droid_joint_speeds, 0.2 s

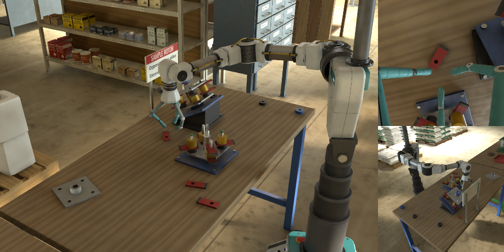R joints 86 29 -91 74 86 -85 -154, 705 -181 50, -1 1 -100, -95 -32 1, 51, tips 0 -32 171, 27 16 171, -28 16 171. Torso joints 333. Base. Camera 317 1476 988, 16 -86 -48, -98 -18 -1

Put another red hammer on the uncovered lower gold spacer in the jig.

[-0.10, -0.12, 0.01, -0.39, -0.03, 0.09, -0.26, 0.71, 0.000, 0.000, 0.000, 0.000, 0.000, 0.000, 0.000, 0.000, 0.000, 0.000, 0.000, 0.000, 0.00]
